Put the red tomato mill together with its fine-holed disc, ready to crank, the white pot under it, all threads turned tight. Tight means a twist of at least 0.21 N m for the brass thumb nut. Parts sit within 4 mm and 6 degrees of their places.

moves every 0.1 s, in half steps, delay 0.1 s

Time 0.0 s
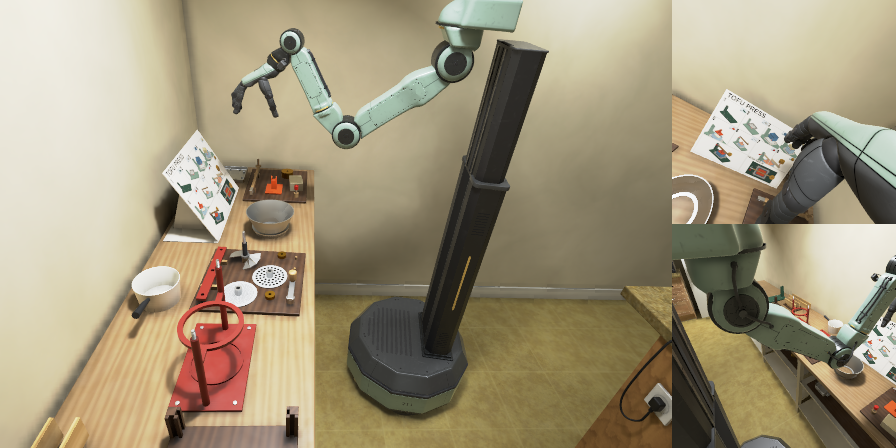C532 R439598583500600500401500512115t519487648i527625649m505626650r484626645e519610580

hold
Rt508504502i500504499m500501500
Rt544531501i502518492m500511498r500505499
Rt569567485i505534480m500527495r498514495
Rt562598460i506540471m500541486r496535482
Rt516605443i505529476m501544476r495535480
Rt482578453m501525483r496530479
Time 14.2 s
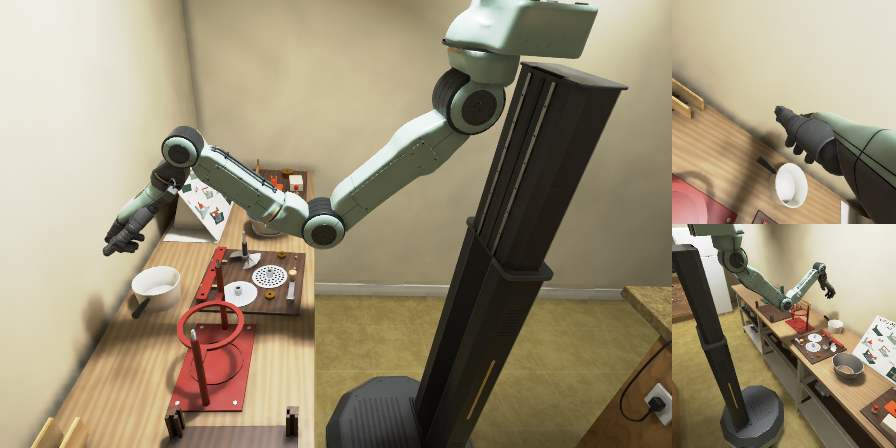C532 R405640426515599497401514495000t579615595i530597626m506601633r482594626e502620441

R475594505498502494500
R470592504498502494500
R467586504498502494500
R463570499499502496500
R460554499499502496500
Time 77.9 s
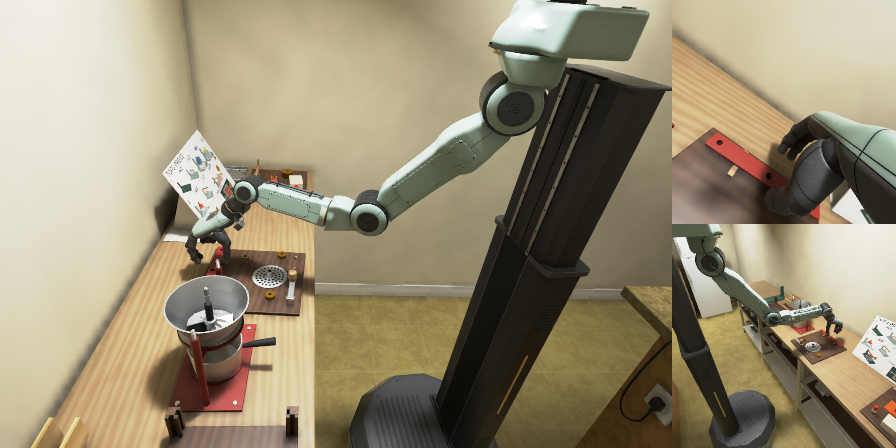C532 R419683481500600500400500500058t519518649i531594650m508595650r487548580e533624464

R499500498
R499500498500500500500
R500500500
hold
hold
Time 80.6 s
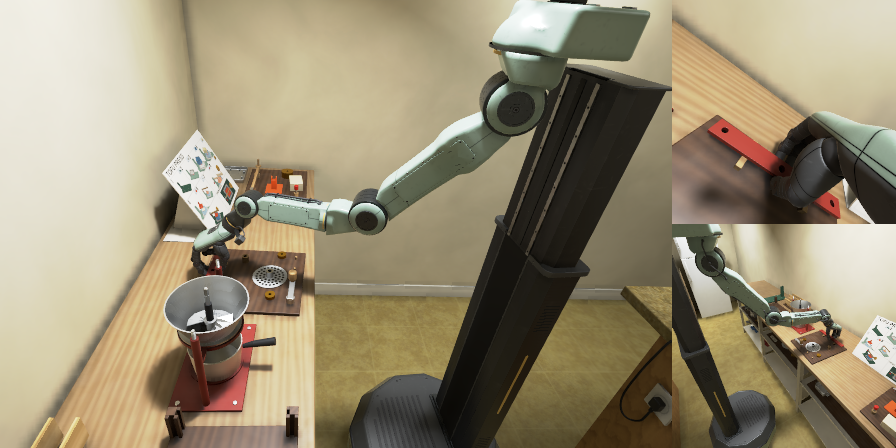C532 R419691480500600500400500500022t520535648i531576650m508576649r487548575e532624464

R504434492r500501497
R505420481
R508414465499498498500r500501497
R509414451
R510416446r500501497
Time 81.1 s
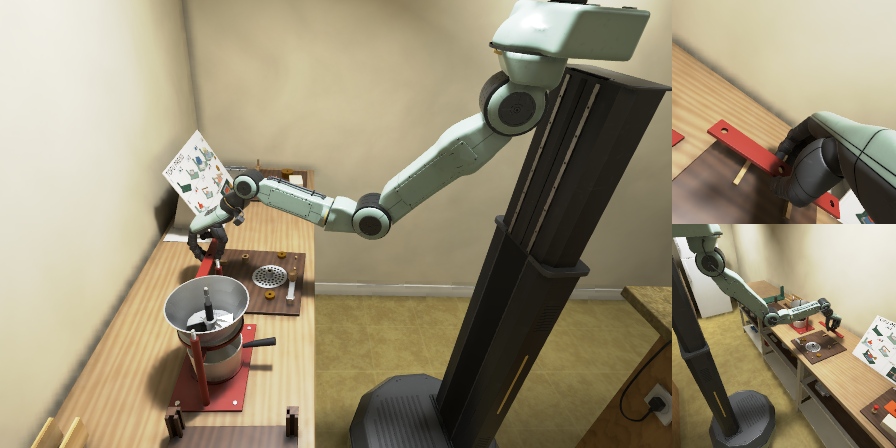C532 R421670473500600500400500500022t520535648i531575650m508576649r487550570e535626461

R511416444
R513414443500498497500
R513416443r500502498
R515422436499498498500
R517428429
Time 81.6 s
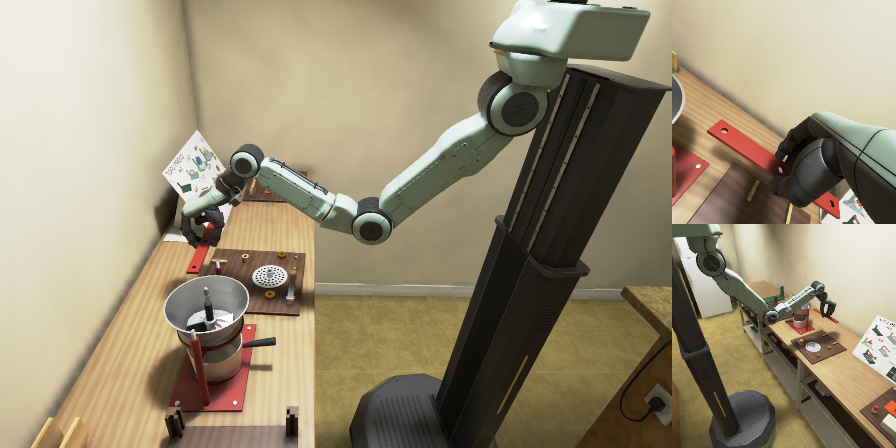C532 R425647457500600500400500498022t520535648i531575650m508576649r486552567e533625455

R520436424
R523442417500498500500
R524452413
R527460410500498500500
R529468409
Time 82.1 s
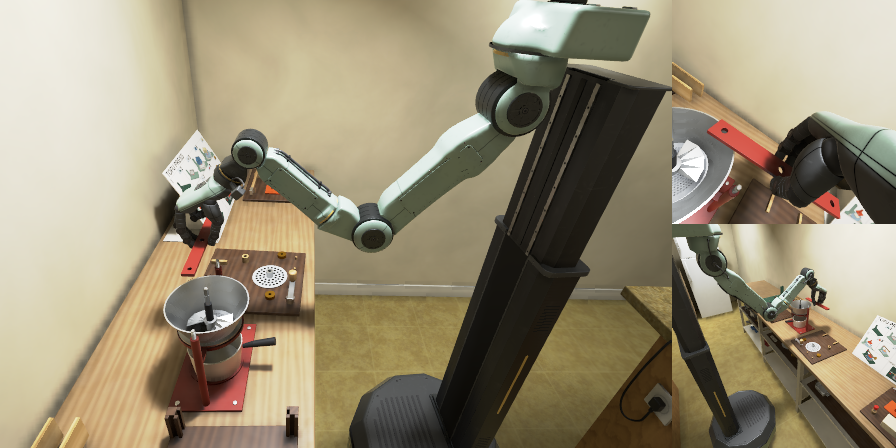C532 R431633434499600500400499497022t520535648i531575650m508576649r486552567e532625444

R531472408
R532476407500498500500
R531486408
R527504413498498501500
R523520424
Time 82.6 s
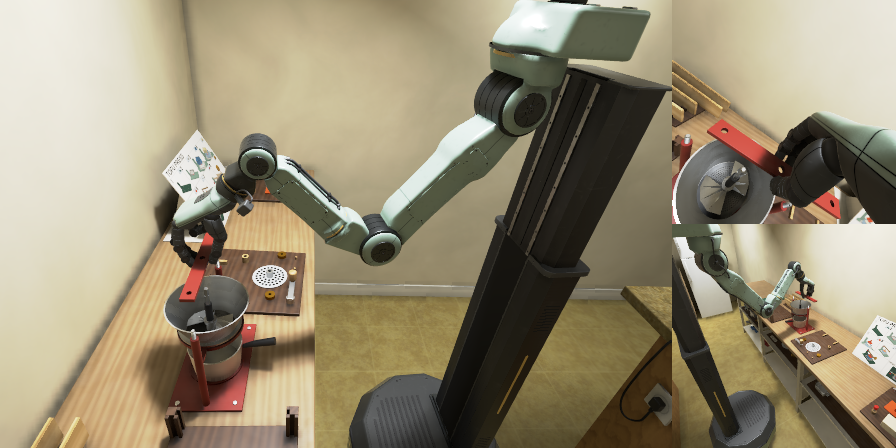C532 R439628409498600500400498496022t520535648i531575650m508576649r486552567e535625432

R515530452
R506530479
R502518496
hold
R498500501
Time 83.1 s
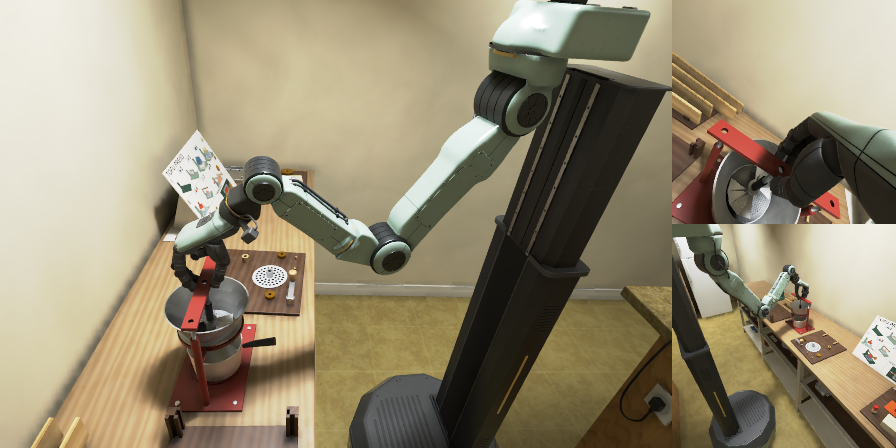C532 R442634402499600500400499496022t520535648i531575650m508576649r486552567e539628430

R500500500
hold
hold
hold
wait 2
R501504502499500498500
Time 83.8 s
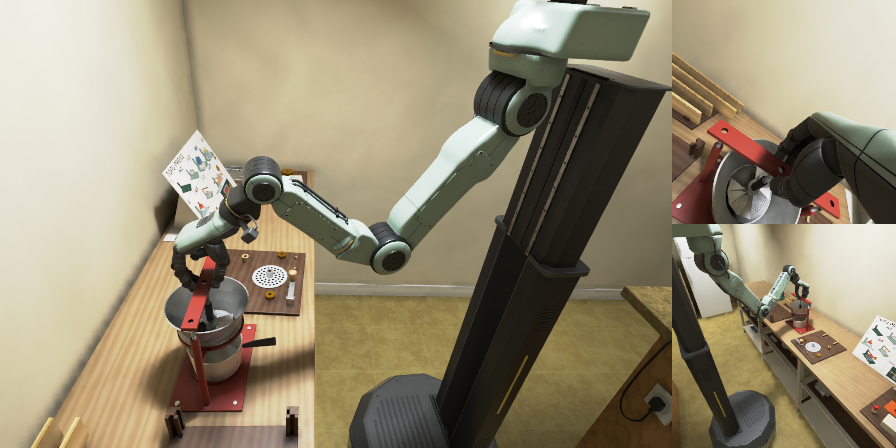C532 R441635402499600500400499496022t520535648i531575650m508576649r486552567e539628430

R503508503499502498500
R501514502499502498500
R500518500
R500520500
R500516500
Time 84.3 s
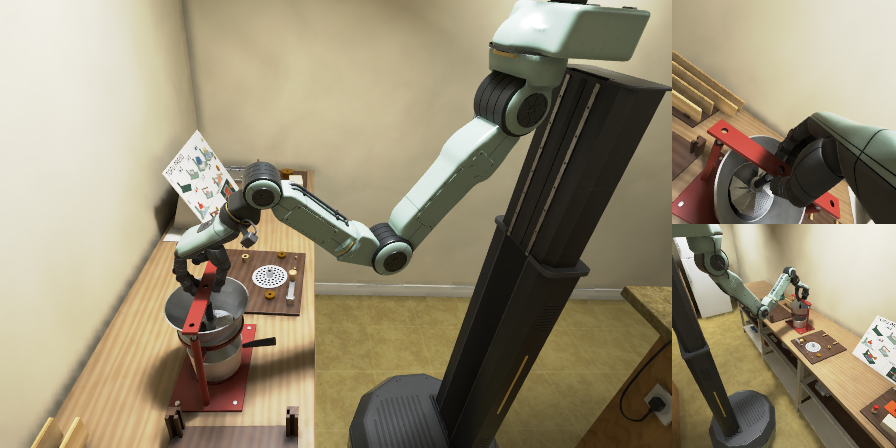C532 R442639402500600499400500497022t520535648i531575650m508576649r486552567e540629431

R500508500
hold
hold
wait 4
R501510502
R501520502
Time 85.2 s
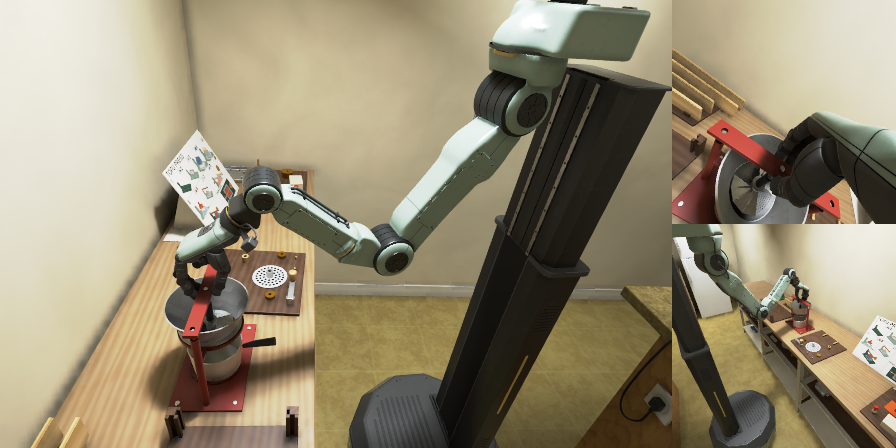C532 R442641402500600499400500497022t520535648i531575650m508576649r486552567e541630431

R500520500
R500520500
R500520500
hold
hold
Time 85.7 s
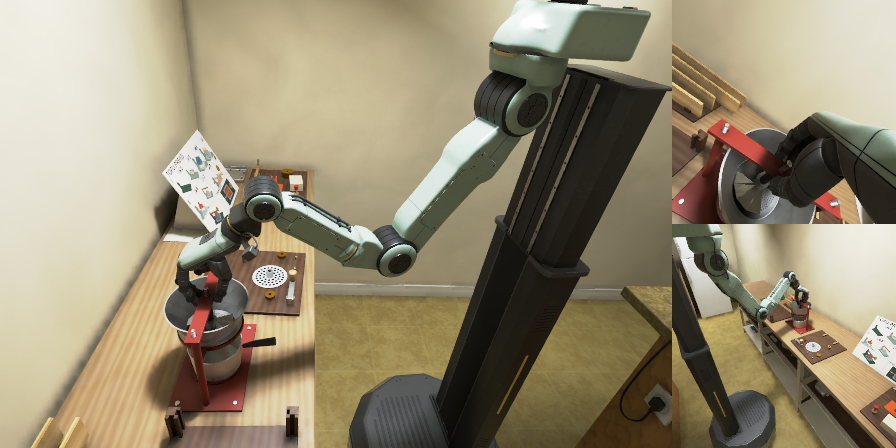C532 R441645402500600499400500497022t520534648i531575650m508576649r486552567e543631432

Rt504530490i497484494m499487495
hold
hold
hold
Rt502515496i499492498m500493498
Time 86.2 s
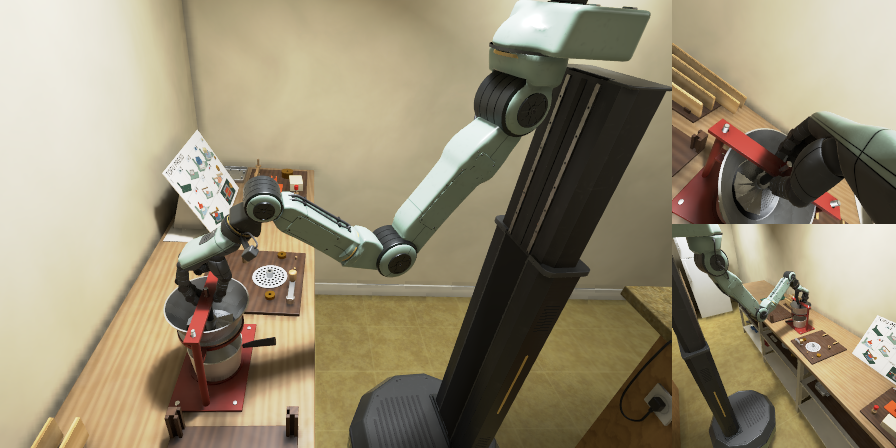C532 R442645402500600499400500497022t520534649i531575650m508576649r486552567e543631432

Rt500501500i501500500m500499500
R500498500500502500500t500499500i500501500m500501500
R500498500
Rt500500499i499501500m500501500
R500496500i500501500m500501500
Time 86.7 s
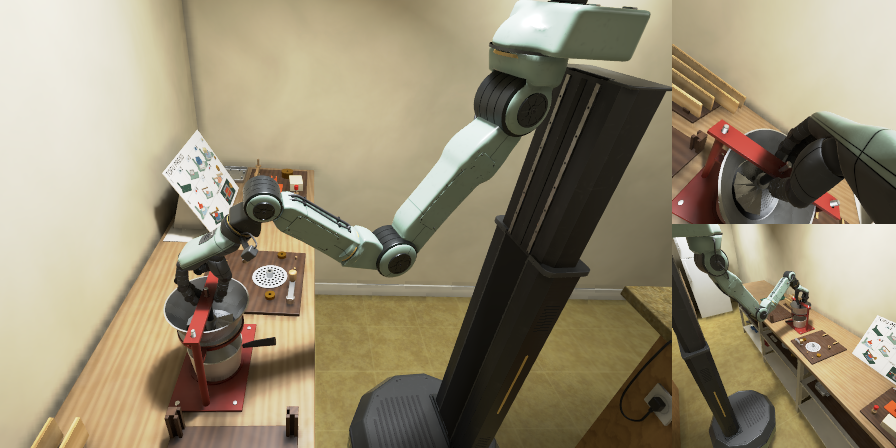C532 R442645402500600499400500497027t520532649i531577650m508577650r486552567e543630431

R501478502t500496500i500505500m500505500r500500501
R502456509t500492500i500509500m500508500r500498505
R508444535502496499500t500490500i500511500m500511500r500496508
R516444564502492499500t500490500i500511500m500512500r500497508
R523454585499492498500t500493500i500509500m500509500r500499507
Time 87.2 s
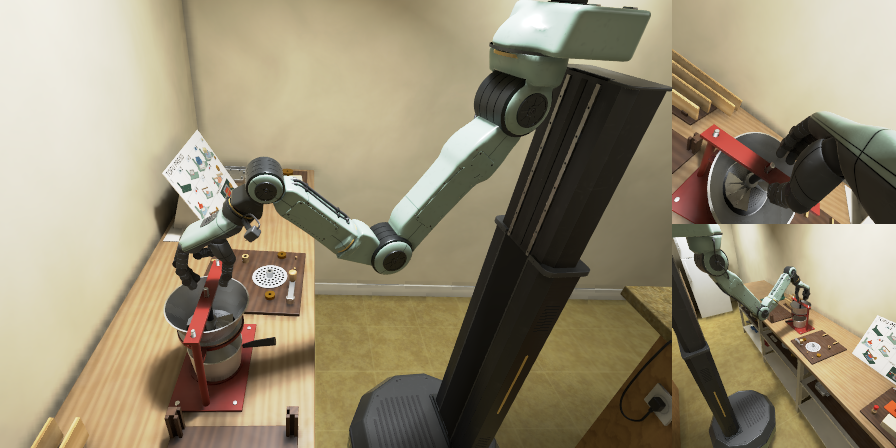C532 R443633409499600500400499495048t520522648i531589650m508589650r487549574e539629434

R524470596500492497500r500500505
R527494599500490497500
R527514597500490497500t500499500
R527526597502492499500r500500501
R527530597502492499500
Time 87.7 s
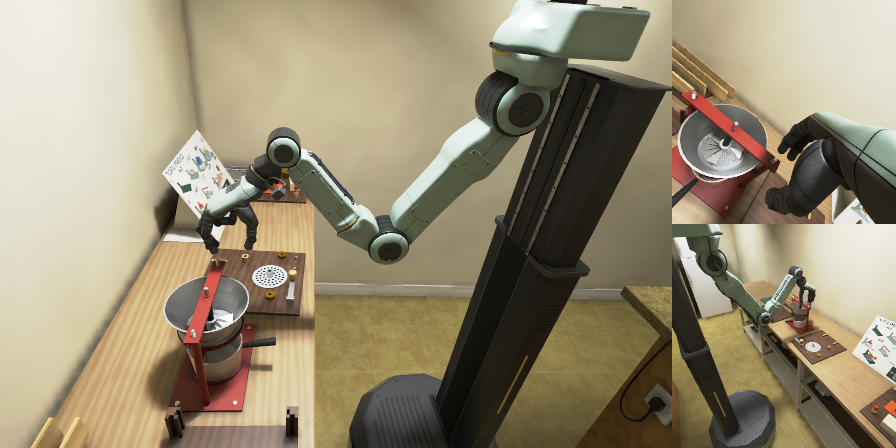C532 R451633436500600500401500486057t519518649i531594650m508594650r487549579e544633447

R527534597500492500500
R526536595500492500500
R526540595502492499500
R525544591502492499500
R523548588502492499500
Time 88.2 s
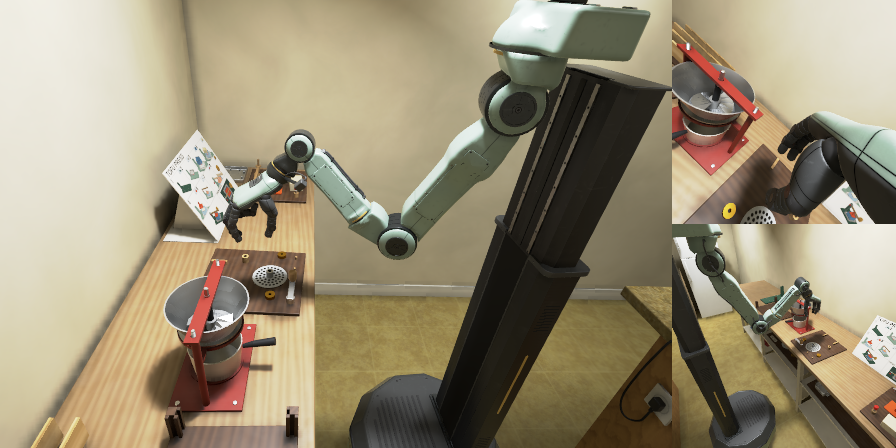C532 R458643463501600500402500478057t519518649i531594650m508594650r487549580e553637459

R523552588502492499500
R523556585500492500500
R522562580500492500500
R521566579501492502500
R519566577501492502500
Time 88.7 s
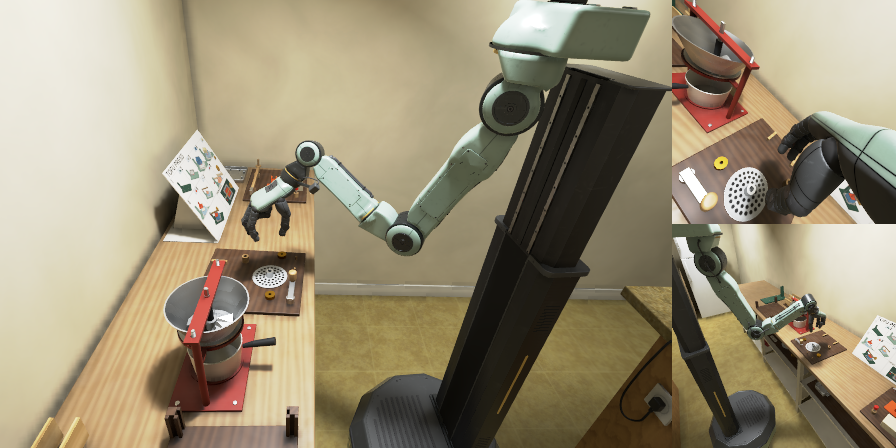C532 R464660486500600500405500470057t519518649i531594650m508594650r487549580e561639466

R519566577502492499500
R518568576502492499500
R517566569501492502500
R515564560501494502500
R509554536
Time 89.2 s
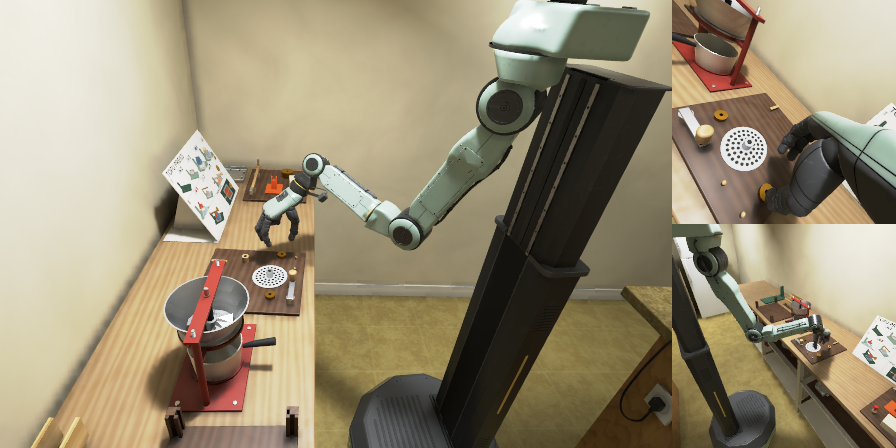C532 R469679506500600500407500463057t519518649i531594650m508594650r487549580e563639472

R504540515
R503520503
hold
hold
R500500500
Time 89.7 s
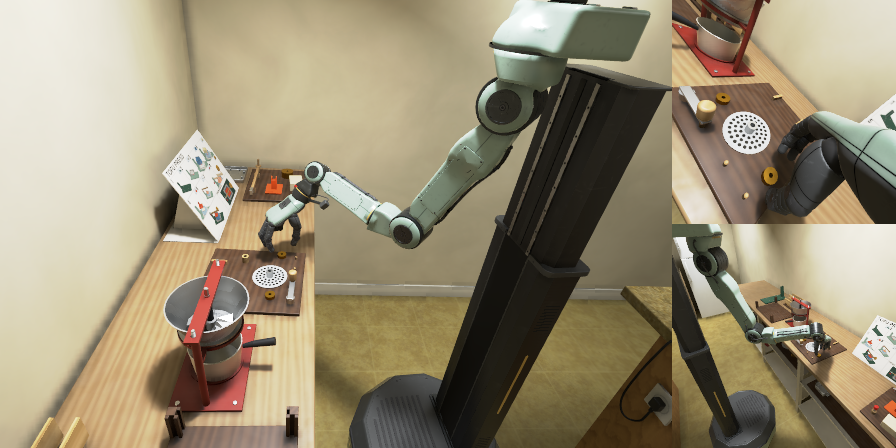C532 R470684508500600500407500463057t519518649i531594650m508594650r487549580e564639473

hold
hold
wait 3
R499522498500498500500t500504500i500496500m500497500
R499542498t500505500i500494500m500495500
R500544500t500505500
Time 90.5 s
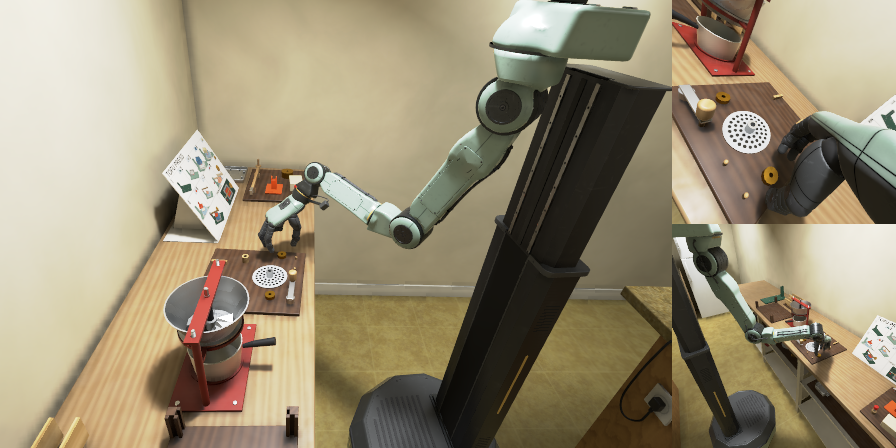C532 R470687508500600500408500462054t519519649i531592650m508593650r487549580e564639472

R500536500t500504500i500494500m500495500
R500522500t500504500i500494500m500495500
Ri500494500m500495500
Rt500504500i500494500m500495500
Rt500504500i500493499m500495500
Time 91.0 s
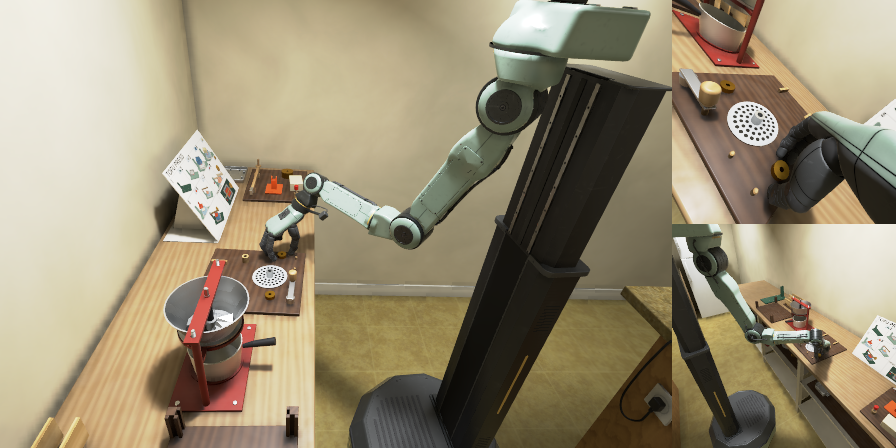C532 R470694508500600500408500462040t520525649i531584650m508585650r487549580e564639472

Rt500504500i500493499m501495500
Rt500504500i500494500m501495500
Rt500504500i500496500m500495500
Rt500505500i500496500m500495500
Rt500505500i500494500m500495500
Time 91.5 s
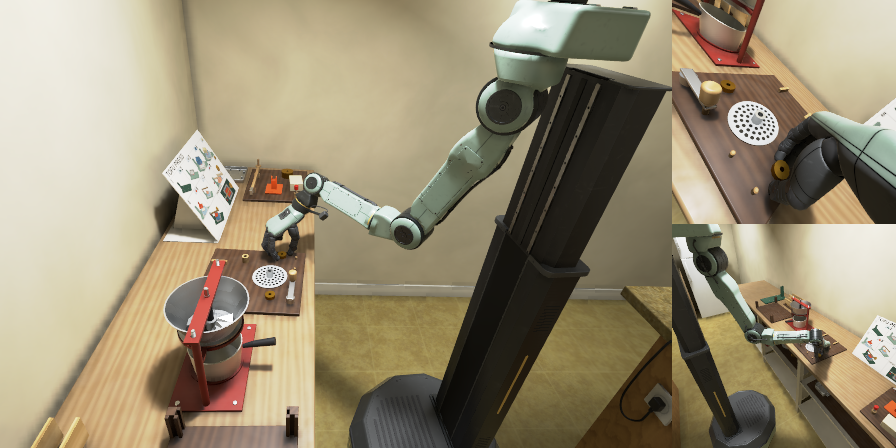C532 R470694508500600500408500462027t520531649i531576650m508577650r487549580e564639472

Rt500505500m500495500
Rt500501500i499500500m500498500
Rt500510497i499496498m500497498r500500499
Rt501518495i498493497m499493496r500500496
Rt502525492i498489496m499490495
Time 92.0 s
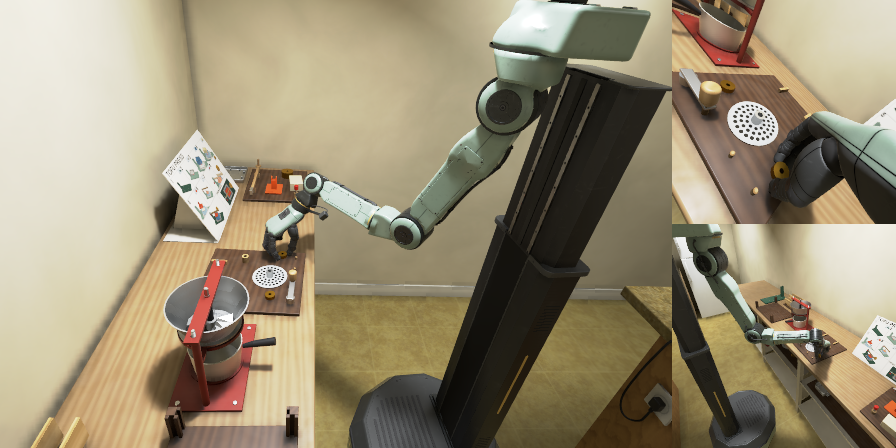C532 R470694508500600500408500462022t520533649i531573650m508574650r487549579e564639472

Rt502523493r500500496
R500496500i498488497m500489496r500500497
R500476500r500500497
R499454496i498488496r500500497
R497436477r500501497
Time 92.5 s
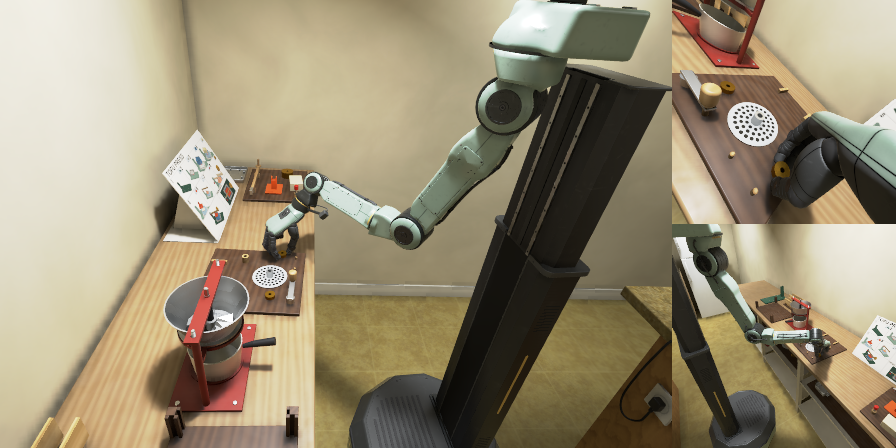C532 R470690508500600500408500462020t519534648i531572650m508574650r487549573e564639472

R493426454500498500500
R490428431i498489496r500501497
R487434418
R486436416r500501497
R486434416
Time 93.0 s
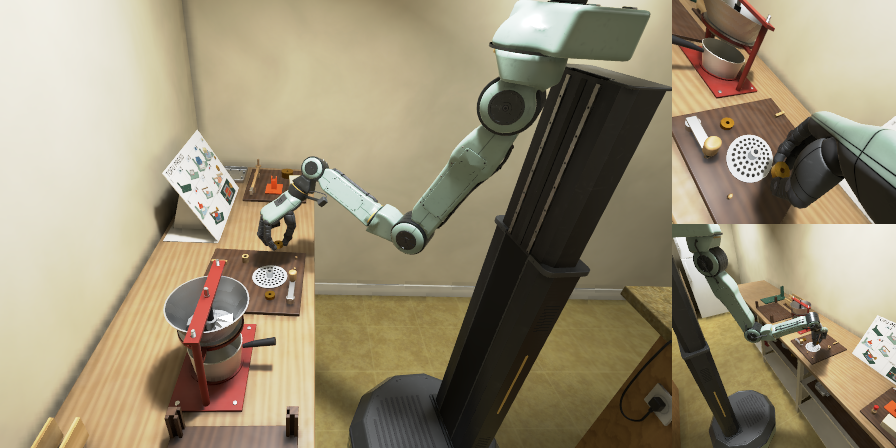C532 R467671491500600501408500461020t519534648i531572650m509574650r487550569e564640466

R487436418
R487438415
R486440413
R485444412
R482446409
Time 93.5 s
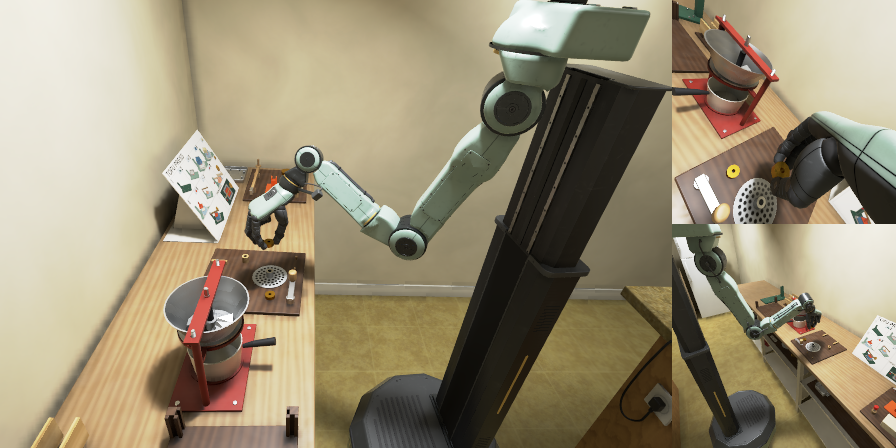C532 R463654467500600501408500461020t519534648i531572650m509574650r487551568e559639460

R482450409
R481454407
R481456404
R480460403t504522494m499489495r500501500
R480464403498500501500
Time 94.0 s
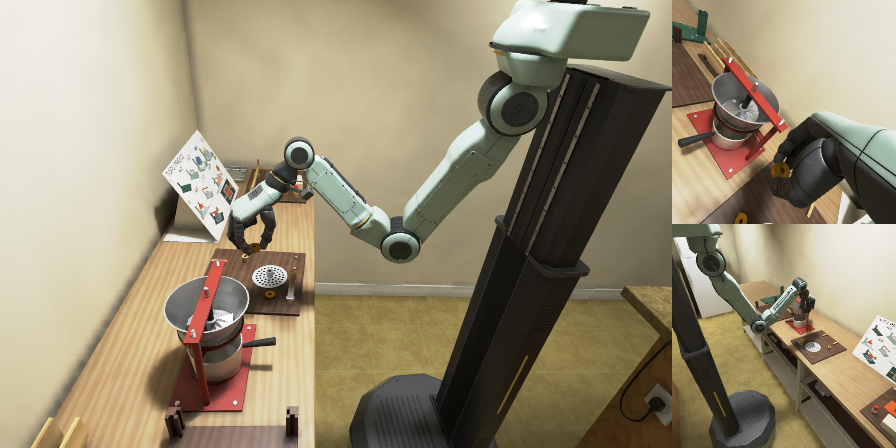C532 R458640441500600501408501461020t519534648i531572650m509574650r487551568e550636451

R479468401
R479470401
R476472401
R477474400
R477474400
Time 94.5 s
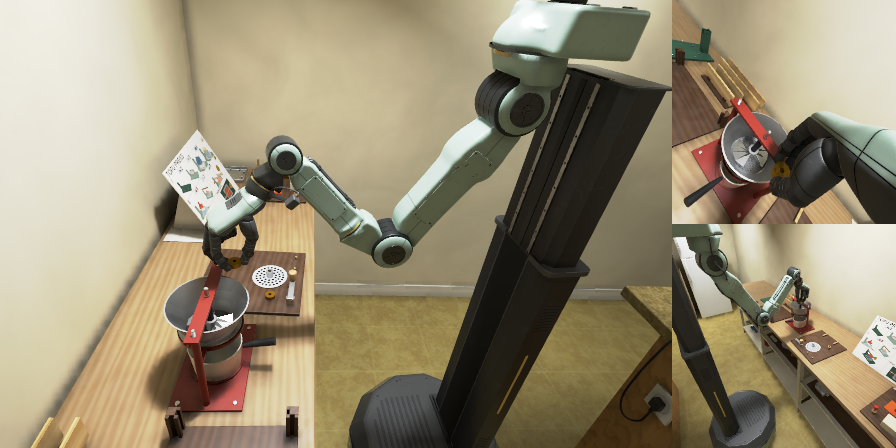C532 R452632413500600500408500461020t520534648i531572650m508573649r486552568e541630438

R477474400
R477480400
R477490400
R480510406
R483528416
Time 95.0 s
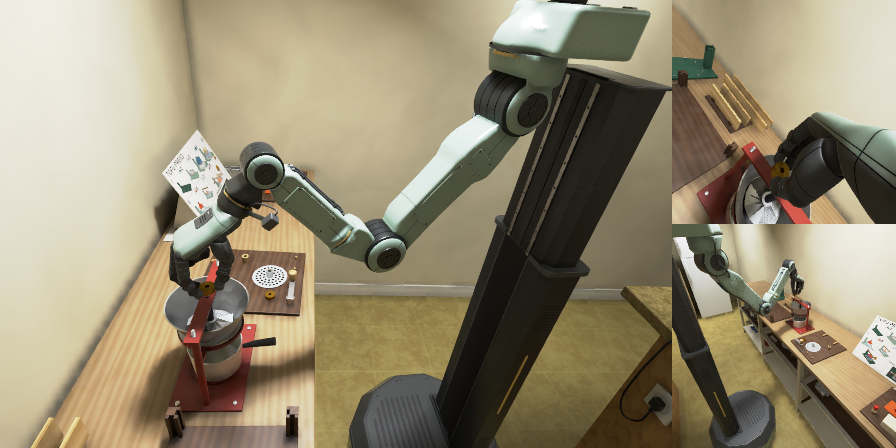C532 R445628385500600500408500461020t520534648i531572650m508573649r486552568e534623424

R488538448
R495536478
R499522498
R500506503
Rt502522493
